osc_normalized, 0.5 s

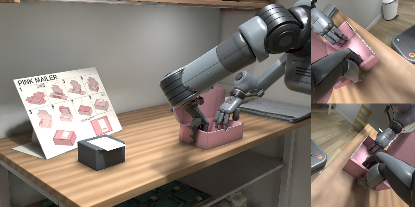R 559 -39 830, -1 2 -100, -22 98 2, 26, tips 17 31 122, 26 74 124, 6 75 124, -15 73 121. L 512 164 823, -5 32 -95, -16 93 32, 5, tips 17 -41 122, 25 -62 123, 6 -63 122, -14 -61 121. Base. Camera -636 923 1292, 87 -44 -23, -45 -89 1

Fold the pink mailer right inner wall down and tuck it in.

[-0.003, -0.004, -0.002, 0.134, 0.032, -0.004, 0.87, 0.005, 0.040, -0.013, -0.008, -0.033, -0.006, 0.000, -0.032, -0.004, 0.001, -0.014, 0.000, 0.000, 0.000, 0.000, 0.000, 0.000, 0.000, 1.00, 0.000, 0.000, 0.000, 0.000, 0.000, 0.000, 0.000, 0.000, 0.000, 0.000, 0.000, 0.000, 0.000, 0.000, 0.000]
